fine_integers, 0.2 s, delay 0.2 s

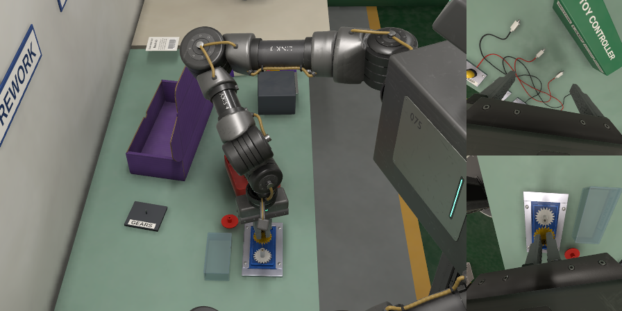R 351 -251 67, 0 0 -100, 99 -13 0, 10. L 669 97 142, 0 0 -100, 19 -98 0, 110. Camera 689 609 1240, -22 -68 -70, -94 35 -4
35051,-25056,6692,-23574,-20739,54,1048,66892,9665,14211,-31274,-2968,58,11000

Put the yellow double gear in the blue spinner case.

35040,-25065,5786,-23577,-20736,53,0,66895,9642,14213,-31272,-2970,58,11000
